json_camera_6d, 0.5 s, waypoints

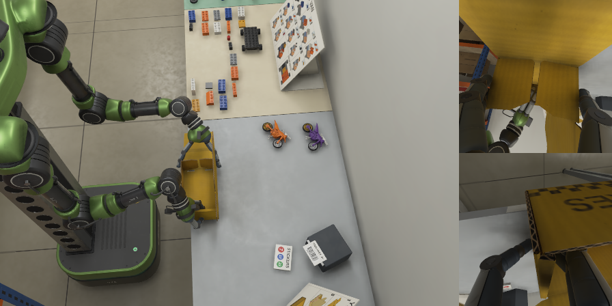R -106 235 1691, 39 33 86, -8 -92 39, 3, tips 0 -11 143, 12 9 146, -12 10 145. L -118 44 1775, -1 99 12, 100 0 3, 126, tips 0 77 145, 12 -75 146, -12 -79 144. Base. Camera 2419, -3 -49 -87
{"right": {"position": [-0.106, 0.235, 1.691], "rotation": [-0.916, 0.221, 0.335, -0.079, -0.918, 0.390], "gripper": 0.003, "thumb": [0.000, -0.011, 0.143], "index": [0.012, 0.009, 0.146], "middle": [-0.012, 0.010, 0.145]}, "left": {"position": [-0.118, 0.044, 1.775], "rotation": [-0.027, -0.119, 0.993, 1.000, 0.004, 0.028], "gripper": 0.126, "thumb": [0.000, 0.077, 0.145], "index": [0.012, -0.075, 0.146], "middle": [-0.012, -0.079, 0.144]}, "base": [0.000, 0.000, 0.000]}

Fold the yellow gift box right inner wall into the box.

{"right": {"position": [-0.106, 0.240, 1.701], "rotation": [-0.913, 0.257, 0.316, -0.077, -0.870, 0.486], "gripper": 0.000, "thumb": [0.000, 0.013, 0.131], "index": [0.012, -0.009, 0.137], "middle": [-0.012, -0.010, 0.136]}, "left": {"position": [-0.118, 0.046, 1.776], "rotation": [-0.029, -0.119, 0.992, 1.000, 0.002, 0.029], "gripper": 0.121, "thumb": [0.000, 0.074, 0.146], "index": [0.012, -0.073, 0.147], "middle": [-0.012, -0.074, 0.146]}, "base": [0.000, 0.000, 0.000]}
